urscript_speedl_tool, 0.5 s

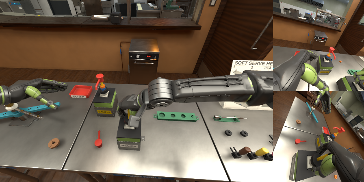R -30 410 274, -1 100 1, -83 -1 56, 49, tips 15 14 124, 24 79 125, 6 79 125, -10 41 66, -21 39 59. L -303 320 321, 76 64 11, 15 0 -99, 96, tips 15 12 123, 21 -106 124, 4 -106 125, -13 -107 122, -28 -104 102. Base. Head 11 43. Camera 1436, 0 68 73, 100 0 0

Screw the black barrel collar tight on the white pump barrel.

speedl(in_tool([0.001, 0.000, 0.001, 0.00, 0.03, -1.04]), a=5) # right
rq_move(124) # right
set_thumb([0.000, 0.000, 0.000]) # right
set_index([0.000, 0.000, 0.000]) # right
set_middle([0.000, 0.000, 0.000]) # right
set_ring([0.000, 0.000, 0.000]) # right
set_little([0.000, 0.000, 0.000]) # right
speedl(in_tool([0.000, 0.000, 0.000, 0.00, 0.00, 0.00]), a=5) # left
rq_move(0) # left
set_thumb([0.000, 0.000, 0.000]) # left
set_index([0.000, 0.000, 0.000]) # left
set_middle([0.000, 0.000, 0.000]) # left
set_ring([0.000, 0.000, 0.000]) # left
set_little([0.000, 0.000, 0.000]) # left
set_base([0.000, 0.000, 0.000])
set_head([0.00, 0.00])
